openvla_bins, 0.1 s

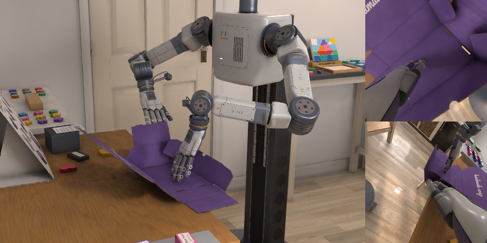R -108 17 1983, -4 93 36, 40 34 -85, 30, tips 55 104 75, 27 144 97, 4 153 102, -17 142 102, -40 123 85. L 58 139 1716, 44 72 53, 77 -61 18, 30, tips 55 -104 75, 27 -144 96, 4 -153 102, -18 -145 98, -39 -120 88. Base. Camera 1493, 0 -96 -28

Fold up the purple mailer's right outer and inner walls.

133 127 115 127 125 126 80 128 128 128 128 128 128 128 128 128 128 128 128 128 128 128 128 128 128 128 128 128 39 128 128 128 128 128 128 128 128 128 128 128 128 128 128 128 128 128 128
